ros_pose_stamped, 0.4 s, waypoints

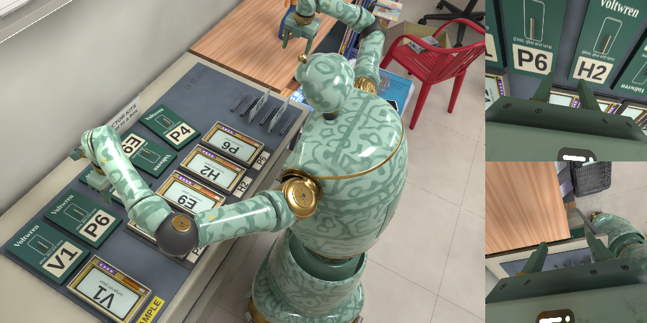R 421 -397 973, 1 0 -100, -100 -2 -1, 75. L 574 416 908, -1 -1 -100, 2 -100 0, 46. Base. Camera 37 846 1898, 24 -58 -78, -86 -50 11
right_pose: {position: {x: 0.4212, y: -0.3967, z: 0.9731}, orientation: {x: -0.714, y: 0.700, z: -0.003, w: 0.001}}
right_gripper: {position: 0.0747}
left_pose: {position: {x: 0.5739, y: 0.4155, z: 0.9081}, orientation: {x: 1.000, y: 0.009, z: -0.003, w: 0.002}}
left_gripper: {position: 0.0465}
base: {forward: 0.0000, left: 0.0000, turn_left: 0.000}

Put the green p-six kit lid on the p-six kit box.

right_pose: {position: {x: 0.4212, y: -0.3967, z: 0.9731}, orientation: {x: -0.714, y: 0.700, z: -0.002, w: 0.001}}
left_pose: {position: {x: 0.6210, y: 0.5036, z: 0.8953}, orientation: {x: 1.000, y: 0.013, z: -0.002, w: -0.002}}
base: {forward: 0.0000, left: -0.0001, turn_left: 0.000}
